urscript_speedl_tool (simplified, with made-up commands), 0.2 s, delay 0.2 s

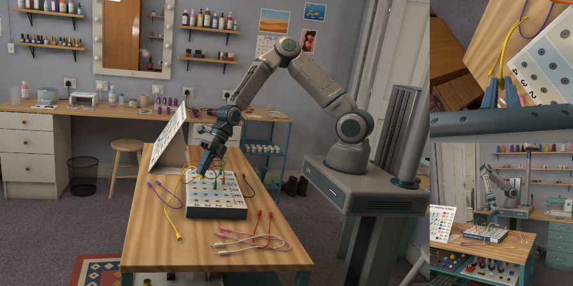R -6 434 1077, -36 81 -46, 45 59 67, 11. Base. Camera 1393, 3 29 96, 100 -9 0

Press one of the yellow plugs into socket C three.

speedl(in_tool([0.093, 0.150, -0.073, -0.43, 0.66, -0.70]), a=5)
rq_move(255)
set_base([0.000, 0.000, 0.00])
